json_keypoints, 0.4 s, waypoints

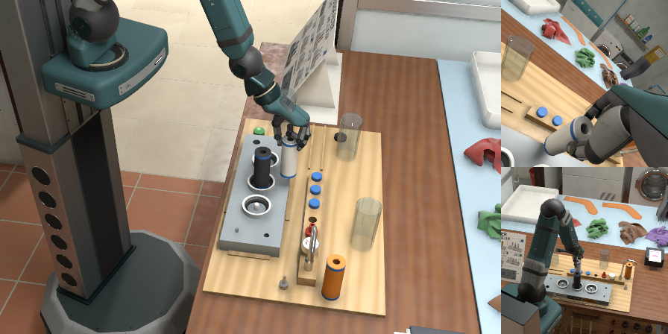R 550 55 183, 1 -1 -100, 100 9 1, 19, tips 15 22 124, 15 67 125, 7 45 63. Base. Camera 923 -1009 1096, -31 68 -66, 90 43 3
{"arm": {"points": [549.3, 55.5, 303.0, 530.5, 53.1, 182.9, 569.9, 56.6, 183.2], "thumb": [15.2, 21.6, 124.2], "index": [14.7, 67.5, 125.0], "middle": [6.8, 44.7, 62.9]}, "base": [0.0, 0.0, 0.000]}

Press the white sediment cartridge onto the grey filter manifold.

{"arm": {"points": [475.5, 101.6, 293.5, 464.1, 98.8, 173.5, 488.0, 103.8, 173.6], "thumb": [17.3, 47.0, 116.3], "index": [19.0, 43.2, 116.2], "middle": [6.9, 44.8, 62.8]}}
